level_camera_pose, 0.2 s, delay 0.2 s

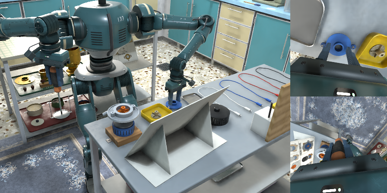R -309 497 920, 0 100 0, -94 0 34, 29. L 169 791 1280, -1 100 0, -73 -1 -68, 49. Base. Camera 822, 1 51 86, 100 -2 0
R423624480500600500406500534029 L542698570499600500427499432049 B500500500

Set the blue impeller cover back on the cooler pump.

R423624480500600500406500534000 L542700570499600500427499432049
